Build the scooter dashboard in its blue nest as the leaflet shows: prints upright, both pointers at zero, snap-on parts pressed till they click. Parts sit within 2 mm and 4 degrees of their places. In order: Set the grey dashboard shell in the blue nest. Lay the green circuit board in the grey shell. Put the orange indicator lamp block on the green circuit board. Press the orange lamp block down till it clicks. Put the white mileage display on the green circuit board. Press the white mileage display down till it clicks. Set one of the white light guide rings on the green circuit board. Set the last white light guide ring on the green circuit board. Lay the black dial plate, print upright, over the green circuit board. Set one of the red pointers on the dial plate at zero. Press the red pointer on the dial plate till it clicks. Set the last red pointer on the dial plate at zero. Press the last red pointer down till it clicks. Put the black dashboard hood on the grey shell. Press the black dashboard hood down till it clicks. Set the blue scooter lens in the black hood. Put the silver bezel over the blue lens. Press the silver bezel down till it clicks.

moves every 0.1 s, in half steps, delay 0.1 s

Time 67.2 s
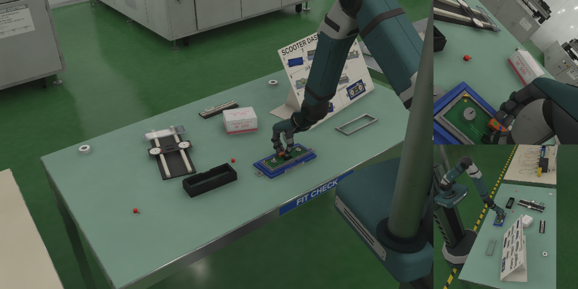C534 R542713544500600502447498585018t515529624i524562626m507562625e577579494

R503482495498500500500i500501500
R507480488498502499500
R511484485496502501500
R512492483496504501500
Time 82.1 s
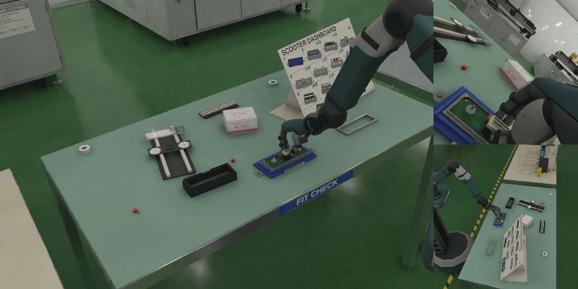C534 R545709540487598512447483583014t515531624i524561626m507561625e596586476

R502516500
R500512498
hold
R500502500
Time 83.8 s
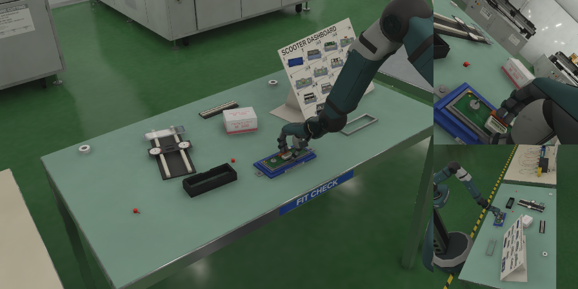C534 R546711539487598513447482583025t515527624i524568626m507567625e595587477

R504484493492498492500i500499500
R506494490489496488500
R506498490487496487500
R506498490489496486500
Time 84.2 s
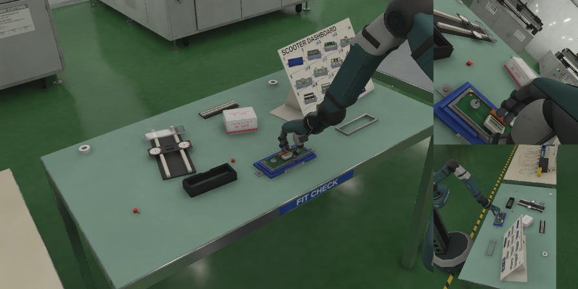C534 R547709538493599507444490583024t515527624i524567626m507567625e596585475

R506498490489496490500
R504500493492498492500
hold
hold
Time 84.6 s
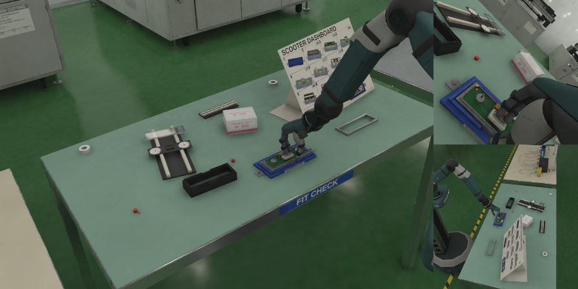C534 R548709536500600500442500582024t515527624i524567626m507567625e596584474

hold
R498506500
R498514500500498500500
R498516500
R500514500
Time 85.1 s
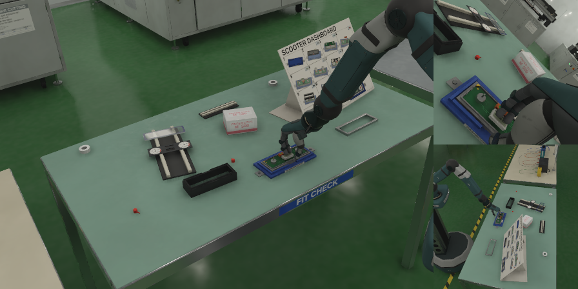C534 R548711536500600500442500581024t515527624i524566626m507567625e596585475

R501514498
R503518497i500501500
R503520497498500499500
R503524497
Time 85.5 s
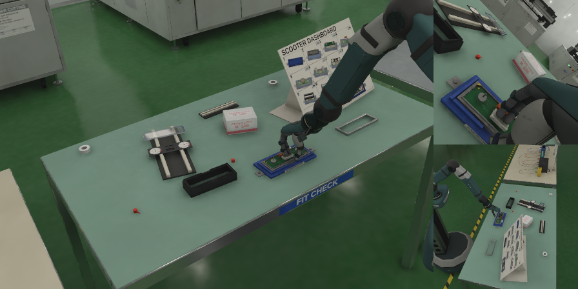C534 R547711536499600501442498581023t515527624i524565625m507566625e595586475

Rm499501501
R505522495i500503501
hold
Ri500504501
R505520497m500502502
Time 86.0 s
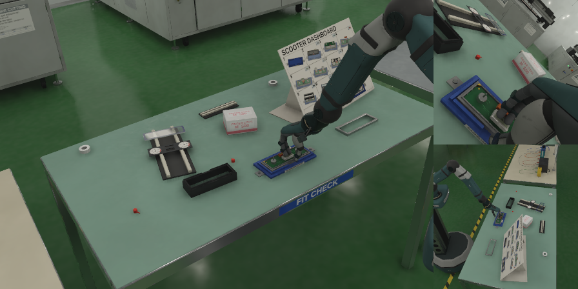C534 R547712536499600502442498581023t515527624i523565625m506565624e595586475

R505510497
R505496497i501504502m501502502
R504476499i501504502m501502502
R502454500i501500500
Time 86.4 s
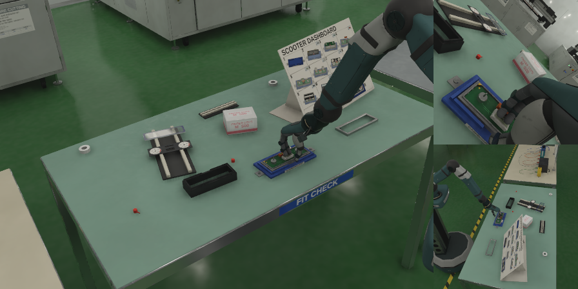C534 R548711536500600500442500581026t515527624i524568626m506568626e596584474

R500444500i500498499m500499499
R498448500
R499460502i500499500
R500470502
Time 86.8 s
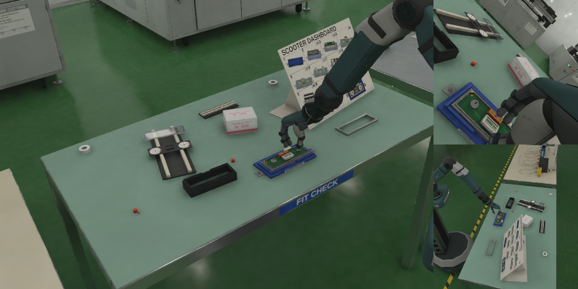C534 R548702536500600500442500581025t515527624i524567625m507567626e599579471

R502484500
hold
R500500500
hold
